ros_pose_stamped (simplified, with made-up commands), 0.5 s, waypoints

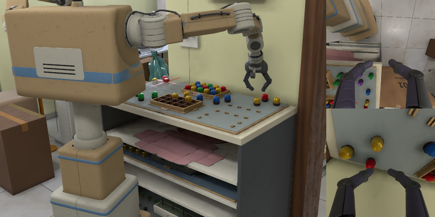R 532 -515 74, 39 0 -92, 3 100 1, 31, tips 0 -24 146, 0 23 146. L 316 258 186, 0 0 -100, 26 97 0, 35, tips 0 26 147, 0 -25 146. Base. Camera -1097 -814 550, 86 40 -32, 40 -91 -4
right_pose: {position: {x: 0.5318, y: -0.5152, z: 0.0744}, orientation: {x: 0.013, y: 0.980, z: 0.000, w: 0.197}}
right_gripper: {position: 0.0309}
right_thumb: {thumb_x: 0.0000, thumb_y: -0.0242, thumb_z: 0.1456}
right_index: {index_x: 0.0000, index_y: 0.0233, index_z: 0.1464}
left_pose: {position: {x: 0.3160, y: 0.2583, z: 0.1863}, orientation: {x: -0.129, y: -0.992, z: 0.000, w: 0.002}}
left_gripper: {position: 0.0348}
left_thumb: {thumb_x: 0.0000, thumb_y: 0.0260, thumb_z: 0.1465}
left_index: {index_x: 0.0000, index_y: -0.0254, index_z: 0.1465}
base: {forward: 0.0000, left: 0.0000, turn_left: 0.000}

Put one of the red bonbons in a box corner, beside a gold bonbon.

right_pose: {position: {x: 0.5472, y: -0.5495, z: 0.0743}, orientation: {x: 0.041, y: 0.977, z: -0.008, w: 0.208}}
right_gripper: {position: 0.0314}
right_index: {index_x: 0.0000, index_y: 0.0237, index_z: 0.1464}
left_pose: {position: {x: 0.3158, y: 0.2584, z: 0.1858}, orientation: {x: -0.134, y: -0.991, z: 0.000, w: 0.002}}
left_gripper: {position: 0.0347}
left_thumb: {thumb_x: 0.0000, thumb_y: 0.0260, thumb_z: 0.1466}
left_index: {index_x: 0.0000, index_y: -0.0256, index_z: 0.1470}
